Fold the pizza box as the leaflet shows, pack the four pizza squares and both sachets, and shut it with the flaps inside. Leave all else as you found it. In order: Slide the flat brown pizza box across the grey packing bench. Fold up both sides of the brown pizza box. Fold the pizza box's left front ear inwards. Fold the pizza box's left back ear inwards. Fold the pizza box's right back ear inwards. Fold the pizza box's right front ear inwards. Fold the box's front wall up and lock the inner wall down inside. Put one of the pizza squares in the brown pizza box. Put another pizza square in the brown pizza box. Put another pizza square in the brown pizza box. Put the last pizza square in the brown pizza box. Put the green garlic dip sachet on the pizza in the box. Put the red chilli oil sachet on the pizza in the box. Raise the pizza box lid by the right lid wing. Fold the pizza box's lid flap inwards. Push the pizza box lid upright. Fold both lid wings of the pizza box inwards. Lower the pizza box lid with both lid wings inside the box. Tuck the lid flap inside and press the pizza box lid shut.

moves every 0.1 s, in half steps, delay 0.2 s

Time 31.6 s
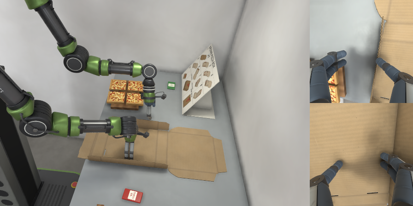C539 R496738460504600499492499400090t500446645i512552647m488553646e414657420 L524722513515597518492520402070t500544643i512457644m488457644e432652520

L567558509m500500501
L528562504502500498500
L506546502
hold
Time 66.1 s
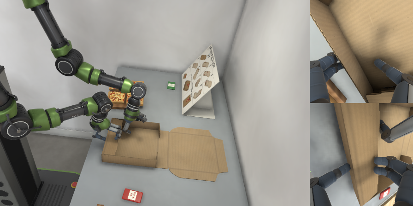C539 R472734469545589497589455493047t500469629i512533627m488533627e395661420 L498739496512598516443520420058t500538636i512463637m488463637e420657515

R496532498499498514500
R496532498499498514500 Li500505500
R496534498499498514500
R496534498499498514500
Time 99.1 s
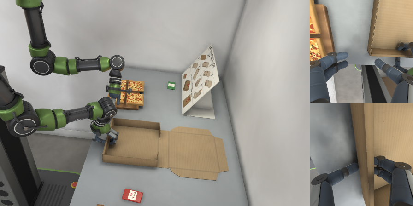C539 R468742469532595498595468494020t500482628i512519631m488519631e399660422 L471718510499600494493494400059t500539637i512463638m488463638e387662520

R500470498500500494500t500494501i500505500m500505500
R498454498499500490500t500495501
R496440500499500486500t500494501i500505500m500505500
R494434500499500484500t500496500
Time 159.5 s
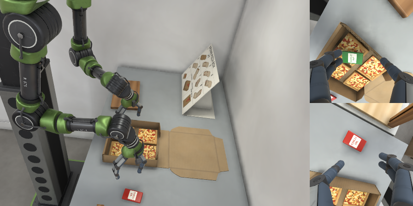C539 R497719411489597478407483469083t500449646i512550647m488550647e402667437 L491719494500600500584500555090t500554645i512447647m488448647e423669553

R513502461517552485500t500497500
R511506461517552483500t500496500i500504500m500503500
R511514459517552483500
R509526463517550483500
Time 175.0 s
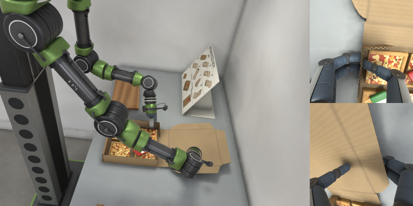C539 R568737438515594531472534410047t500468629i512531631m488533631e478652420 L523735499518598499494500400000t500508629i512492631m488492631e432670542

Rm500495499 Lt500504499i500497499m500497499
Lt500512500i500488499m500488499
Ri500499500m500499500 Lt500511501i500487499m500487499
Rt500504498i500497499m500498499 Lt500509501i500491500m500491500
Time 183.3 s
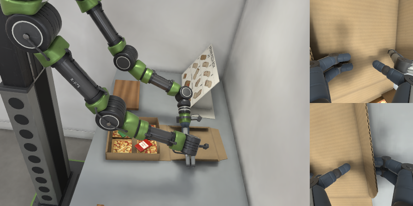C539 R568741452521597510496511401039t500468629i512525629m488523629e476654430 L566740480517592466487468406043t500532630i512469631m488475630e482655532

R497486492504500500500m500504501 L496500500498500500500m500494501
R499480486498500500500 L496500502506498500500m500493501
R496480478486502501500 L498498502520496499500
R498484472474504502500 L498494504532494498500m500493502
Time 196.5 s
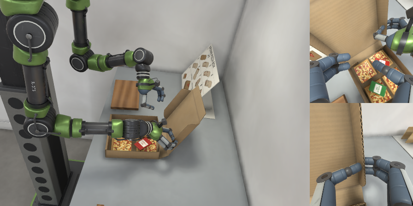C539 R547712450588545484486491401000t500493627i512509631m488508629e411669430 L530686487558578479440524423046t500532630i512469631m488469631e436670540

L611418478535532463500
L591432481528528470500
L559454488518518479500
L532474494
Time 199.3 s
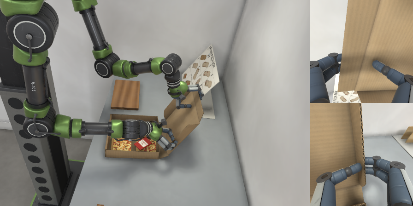C539 R547712449588545484486491401000t500493627i512509630m488509630e411669430 L568680486585553500447584488046t500532629i512468631m488468632e457665528

L480508505516504451500i500502499m500501498
L478512506510504451500t500502502
L476516504507502455500t500503503m500502498
L476522504503502462500t500505503
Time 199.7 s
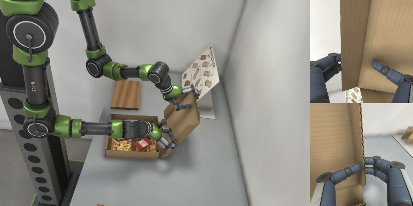C539 R547712449588545484486491401000t500493627i512509630m488509630e411669430 L566680487595530502470595498045t500530628i512468631m488468632e446668532

L476526502502500472500i500503498
L476530502t500507503m500503497
L478532502500500496500t500508503i500504498
L480532501499500508500m500504497
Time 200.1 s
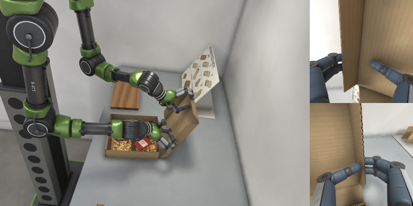C539 R547712449588545484486491401000t500493627i512509630m488509630e411669430 L563682487599511502489599500045t500529629i512467631m488467631e439670536

L484532501499500516500t500507502i500504498m500504498
L486532501499500520500i500505498
L488530503500500522500t500499500i500503499m500503500
L490524503500500524500t500494498i500504499m500504500
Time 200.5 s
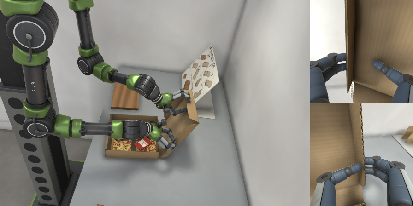C539 R547712449588545484486491401000t500493627i512509630m488509630e411669430 L560686487599515502485599500050t500534631i512467631m488468630e439670537

L490514503500500522500t500490496i500506498m500506499
L492496501499498520500t500492497i500507499m500506499
L490482501499498518500t500503500i500501500m500501500
L496466500499500514500m500499501
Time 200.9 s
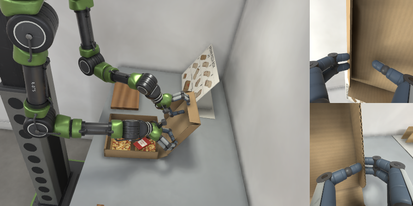C539 R547712449588545484486491401000t500493627i512509631m488509630e411669430 L559690487597525501475597500044t500530629i512468630m488468630e440670536

L504456502499500512500m500498501
L516450501499500516500i500499501m500499501
L518450501500500522500
Ri500494496m500495498 L496452500499500520500
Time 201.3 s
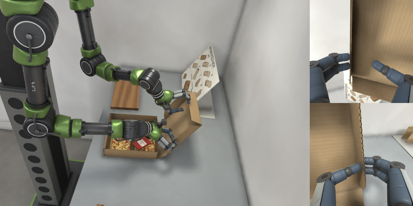C539 R547712449588545484486491401000t500493627i512509631m488508630e411669430 L559685487594534502466594500046t500532629i512469630m488469631e444669533

L470460500
L464472501i500501499
L474484502
Lm500500499
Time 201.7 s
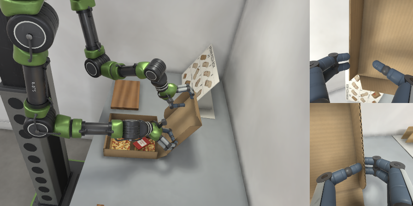C539 R547712449588545484486491401000t500493627i512509631m488509630e411669430 L558678487590543501457590500047t500532629i512468631m488468631e447668531

hold
L498500500
hold
L497492508490490503500t500502502i500498502m500498502
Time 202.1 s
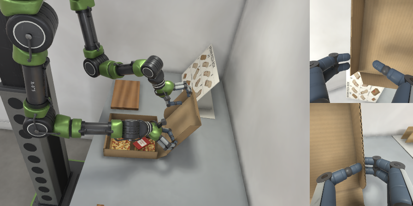C539 R547712449588545484486491401000t500493627i512509631m488509630e411669430 L556677487590544501456590500046t500532629i512469630m488469630e447668531

L492480527475474510500
L491470543457460515500t500504504i500496504m500496504
L492464553447452520500
L496462556441452520500t500504505i500496505m500496505
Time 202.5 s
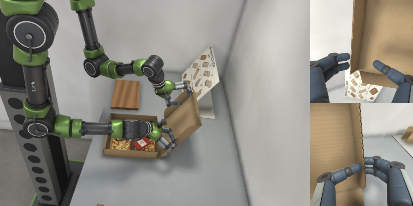C539 R547712449588545484486491401000t500493627i512509631m488509630e411669430 L556676488589545504455589494049t500534631i512468632m488467632e447668531

L500460558437454521500m500498504
L504462560435456521500t500504506i500496506m500496506
Rt500504498i500494495 L506462560435458521500
R492498503500500498500 L510464559433462521500t500504507i500495507m500496507
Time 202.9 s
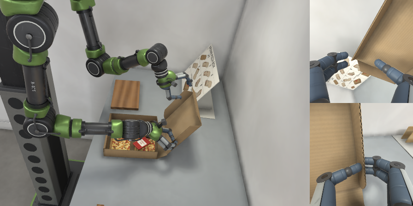C539 R547712449588545484486491401000t500493627i512509631m488509630e411669430 L555670498581558510453573451059t500539636i512463637m488462638e451668533

R482494503500502494500 L514466557431464521500
R472492506499502490500 L520470557431468521500t500505505i500496505m500496505
R466490506499504486500 L524472554431472521500
R465490509499504486500 L528478550433476521500t500505501i500496501m500495501
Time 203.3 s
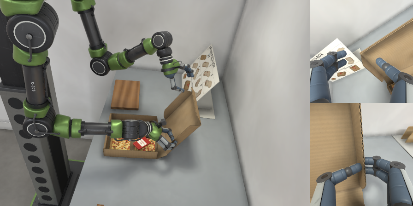C539 R546711449588544483486491401000t500493627i512509630m488509630e409669430 L557665507571570502460543419070t500544643i512457645m488457645e455667537

R465490509499504486500 L531484546435480521500m500497500
R464490507499504486500 L533492540439484521500t500505500i500495500m500495500
R464490507501502486500 L533500534441486522500
R464490507501504486500 L534508526446490524500t500505500i500494500m500494500
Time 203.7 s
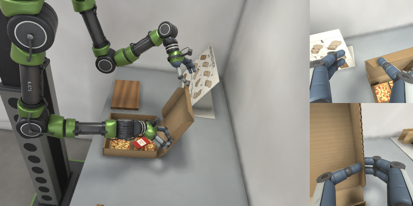C539 R540710451591537481483492402000t500493627i512509630m488509630e403668428 L561662514563576484469506405079t500549645i512453647m488452647e460666542

R464490507501504486500 L532518520450492526500m500496500
R468492506499504488500 L529530512456496527500t500505500i500494500m500495500
R480494501499502492500 L524542502462498529500t500504500m500496500
R488496501 L517558491468502534500t500506500i500495500m500494500
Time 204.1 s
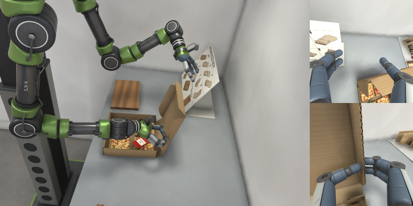C539 R535708452593531480481494402000t500493627i512509630m488509630e399666426 L567664518554577465476473407090t500554645i512447647m488447647e465664546

L511574481473504538500t500504500i500496500m500496500
L498594468479508542500t500505500i500495500m500495500
L481612455485510547500
L462630443494512551500t500505500i500495500m500495500
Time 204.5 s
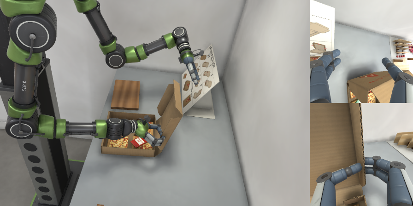C539 R533708452594528479480494402000t500493627i512509630m488509630e397666425 L570674516538578450483453413101t500560645i512441647m488441647e470662547

L445640436502514552500
L433644431508514552500t500504500i500496500m500496500
L425642431512516549500
L423632435513514545500t500502500i500498500m500498500
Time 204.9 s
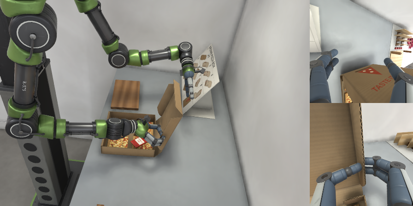C539 R533708452594528479480494402000t500493627i512509630m488509630e397666425 L564694507512583445491446416112t500565645i512436647m488436647e472661545

L426616443515514537500
L434598451514510531500t500501500i500499500m500499500
L443580458512510525500
L456558471509506517500
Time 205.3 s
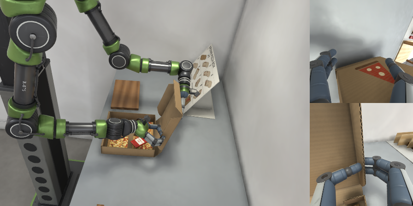C539 R533708452594528479480494402000t500493627i512509630m488509630e397666425 L553714498489586450497450414117t500568645i512434647m488434647e474660542

Ri500495497m500494496 L473534484505504510500
hold
hold
hold
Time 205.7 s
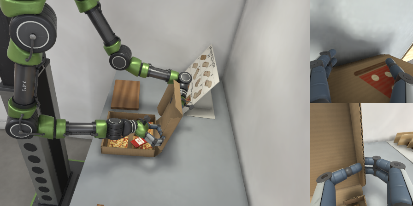C539 R533708452594528480480494402000t500493627i512509630m488508630e397666425 L545725492477587456499455411118t500568645i512433647m488433647e475659539

hold
Rt500509495i500491495m500490494 L488502505505500512500
Rt500509494 L479506510508498522500
Rt500503498i500497498m500497498 L475506510508498522500
Rt500499500i500501500m500501500 L480502505
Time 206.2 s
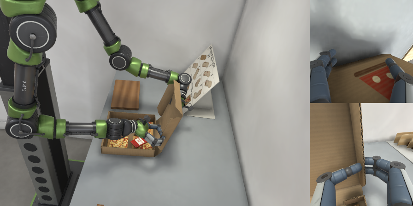C539 R533708452594528480480494402000t500493627i512509630m488508630e397666425 L544726493474587457500455410118t500568645i512433647m488433647e476659539

Rt500498500i500502500m500502500 L488500503500500506500
Rt500496500i500503500m500503500
Rt500495500i500504499m500504499
Rt500489501i500510499m500510499
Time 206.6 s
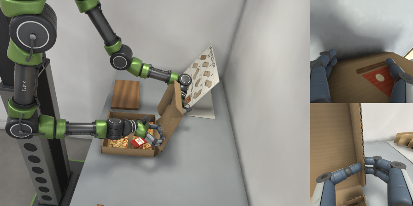C539 R534708452594528479480494402002t500492627i512511631m488511631e397666425 L541726494468585459504458409118t500568645i512433647m488433647e476659539

Rt500490502i500511499m500511499 L498498500
Ri500510500m500510500
Rt500496502i500504501m500503501
R494498500i500499501m500499501
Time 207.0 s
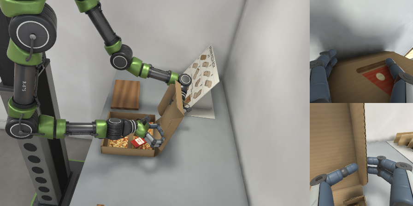C539 R533708452594528479480494402022t500481628i512521630m488521630e397666425 L541726494467585459504457410118t500568645i512433647m488433647e476659539

R476492504
R457488509498498500500i500497500m500497500
R443492516480484497500t500502499i500499499m500498499
R437498523462470497500t500501499
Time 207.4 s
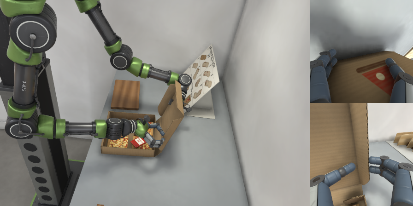C539 R532707452594528479480494402026t500479630i512522631m488522631e395665424 L541726494467585458504457410118t500568645i512433647m488433647e476659539

R436506527446458496500t500503499i500498499m500498499
R430510529440452496500t500500501i500497500m500498500
R420514532438448497500t500502500i500499500m500498500
R410514533436448497500t500500501i500498501
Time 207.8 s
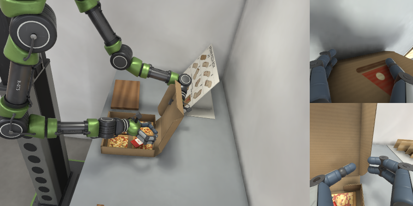C539 R522707456597524489495474404022t500481629i512521630m488520630e388662421 L541726494467585459504457410118t500568645i512433647m488433647e476659539

R398516538438448497500t500502499i500499500m500499500
R387516540438448497500t500501500i500498500m500499500
R377520543438448497500t500502499
R371520546440448496500t500500501i500498500m500499500
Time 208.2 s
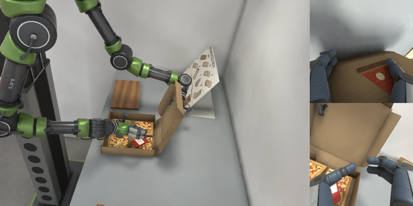C539 R508709462597521509520442421020t500482629i512519630m488518630e379657417 L541726494467585459504457410118t500568645i512433647m488433647e477659539

R377522545444450498500t500502500m500499500
R385522543450454498500t500499500i500500501m500500501
R393524540452458498500t500501500i500499500m500499500
R399526542456458495500i500499500
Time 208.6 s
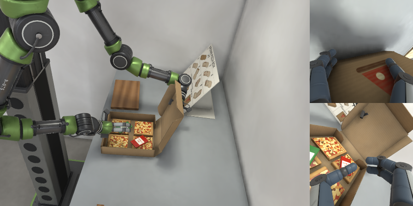C539 R490713468593526526536423448017t500483629i512517630m488517630e376652404 L541726494467585459504457410118t500568645i512433647m488433647e477659539

R403526543456458495500t500500501m500499500
R411532547455456493500t500501500m500499500
R416542552449452492500t500503498i500497499m500497499
R438552555449450492500t500502499i500499499m500499499
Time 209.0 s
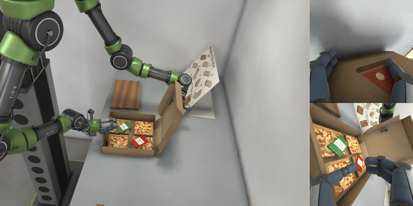C539 R472718476584534542544412483016t500483630i512516631m488517631e402650377 L541726493467585459504457410118t500568645i512433647m488433647e477659539

R468560553449450492500t500503498i500497499m500498499
R489552541462460495500t500499502i500500501m500500501 L496498502
R498534526476474498500t500499501i500500501
Rt500496503m500500501
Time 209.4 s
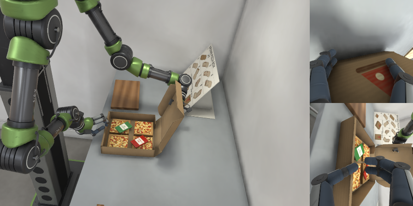C539 R463726485573543553539410520011t500487627i512514630m488515630e414655381 L541726493467585459504458410118t500568645i512433647m488433647e476659539

Rt500497502
hold
R500500500
R500502500
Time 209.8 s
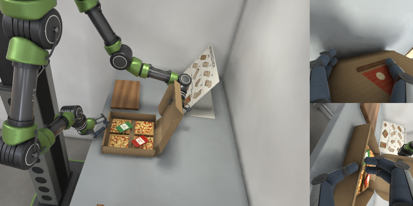C539 R463730487569547555537412529013t500485629i512515631m488515631e412656384 L541726494467585459504458410118t500568645i512433647m488433647e476659539

R502510502 L498496502
R506520502 L498494502
R506524504
R504522502 L496494500498500498500
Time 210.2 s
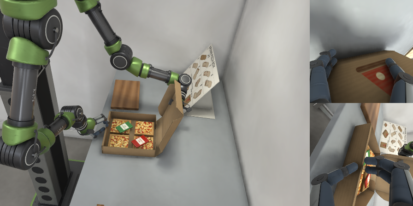C539 R463730487569547555537412529014t500484630i512515631m488515631e412656384 L541726494467585459504457410118t500568645i512433647m488433647e476659539

L484492499493504488500
L472488500488508477500
Rm500495499 L460486501485510465500
R500508502m500494499 L454486499485508459500
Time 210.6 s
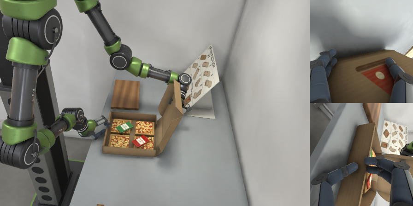C539 R464733487569547555537412529016t500484630i512515630m488519631e411657385 L540725494470585457502456410118t500568645i512433647m488432647e473660539

Rt500501500m500497499 L450490500487510457500
Rt500504498i500499500m500496498 L450492500487512459500
Rt500506497i500497499m500495498 L450496500491516463500
Rt500505497m500494498 L454498499496518470500
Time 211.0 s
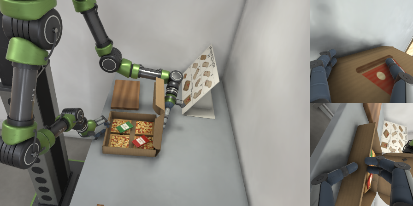C539 R464733487569547555537412529016t500484630i512515630m488519631e411657385 L533723493486587452486451414118t500568645i512433647m488432647e457666540

L466500501499514480500
hold
Lm500501500
hold
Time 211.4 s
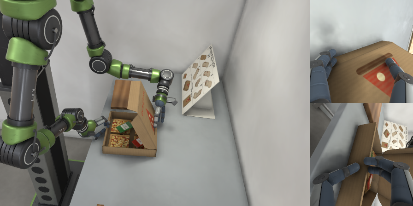C539 R464733487569547555537412529011t500488627i512513629m488520630e411657385 L527723493497587451471452417118t500568645i512433647m488432647e449668541

Rt500501500 Lm500501500
Lt500501500
Rm500494499 L504500502498496504500
L516500503499494510500m500502500
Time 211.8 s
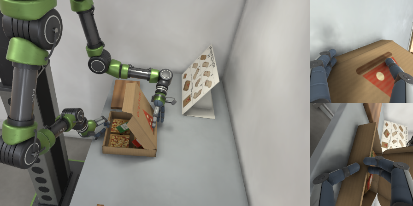C539 R464733487569547555537412529011t500488627i512513629m488520630e411657385 L527723493497587450470452418118t500568645i512433647m488432646e449668541

L528498502499490516500
L534498503501488520500
Ri500500501 L536500503504488522500
L534502503508488523500t500499500m500502500
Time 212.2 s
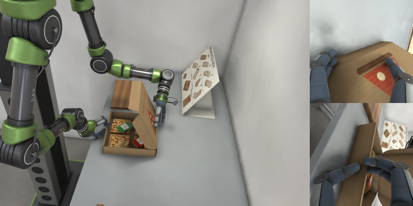C539 R464733487569547555537412529011t500488628i512512629m488520630e411657385 L530723493493586450477450417118t500569645i512433647m488434646e454667541

Rm500495499 L527502516508490522500t500497501i500502500m500503501
Rt500499500i500501500 L515498537505494514500t500489503i500507502m500508502
L504496554t500479504i500515503m500515503
L501492562t500467502i500525503m500525502
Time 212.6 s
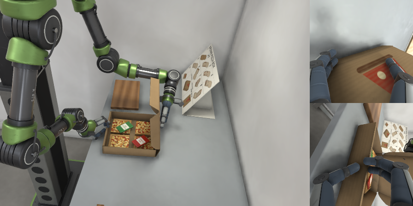C539 R464733487569547555537412529011t500488628i512512629m488520630e411657385 L535723495485587452488450414112t500566646i512435647m488437647e461665541

R500500500t500501500 L498492560500500502500t500464498i500529501m500528500
R502490500t500502500i500500501m500494499 L498492556500498502500t500471494i500524498m500524497
R502482500t500502499i500499500 L496490552500498504500t500521497i500487497m500484497
R502472500m500494499 L496490548500496506500t500527499i500485497m500479497
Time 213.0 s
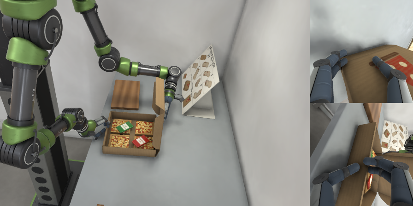C539 R464733487569547555537412529011t500487628i512513629m488519630e411657385 L535722505485586452489450414044t500526647i512465649m488466648e461665543

R500470498501512508500t500502499 L493488545501496508500t500525500i500483498m500473497
R498474494504530522500t500495503i500503502m500500501 L493488541501494510500t500508498i500497498m500494498
R497478492507548536500t500493503 L493486535501492512500t500503499i500498499m500502500
R497482490507558544500t500495503m500501501 L492486531501490514500t500502499i500501500m500503501
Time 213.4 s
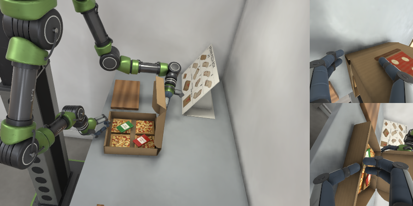C539 R464729486570550551542413527008t500488627i512512629m488514630e410656385 L535721512483586452493450414090t500553646i512449647m488443646e461665545

R497482488508560548500t500498501 L492484527501488516500t500499500i500501500m500503501
R497484486508562548500i500501500m500501500 L490484523501488518500t500491501i500507501m500507501
R499484482508562548500 L489484519500486522500t500480500i500514500m500515501
R501484482507564546500i500501500 L489484515500484524500t500469496i500524498m500524499
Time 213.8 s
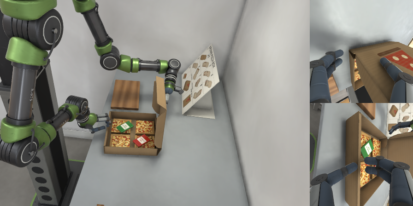C539 R464726484569565531568426505015t500483630i512515631m488515630e407658389 L534718517479584451502450413085t500552645i512452647m488448647e461665546

R502484478509564545500i500501500m500501500 L489486511500482528500t500470494i500524496m500524497
R504484478509564545500 L486486507500480530500t500483496i500514494m500516497
R506484475511564545500t500499500i500501500 L486486501500478532500t500496498i500504495m500505499
R508486475511564543500 L484486497501476534500t500501498i500499496m500501499
